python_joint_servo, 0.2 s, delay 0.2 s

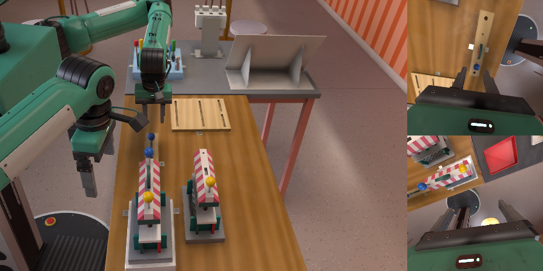R joints 132 62 -100 126 -58 101 -115, 392 -274 358, 0 0 -100, 0 -100 0, 110. L joints 99 44 -95 130 96 -87 6, 419 148 174, 0 -1 -100, -98 -19 0, 40. Torso joints 594. Base. Camera 604 -783 890, -2 77 -63, 99 8 7
right.servo_j([2.308, 1.090, -1.742, 2.207, -1.008, 1.757, -2.001])
right.gripper.move(0.110)
left.servo_j([1.730, 0.777, -1.653, 2.272, 1.677, -1.515, 0.107])
left.gripper.move(0.040)
torso.move(0.594)
base.move(0.000, 0.000, 0.000)

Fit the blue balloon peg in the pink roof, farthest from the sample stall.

right.servo_j([2.307, 1.090, -1.743, 2.207, -1.010, 1.756, -2.001])
left.servo_j([1.651, 0.840, -1.741, 2.330, 1.535, -1.457, 0.106])
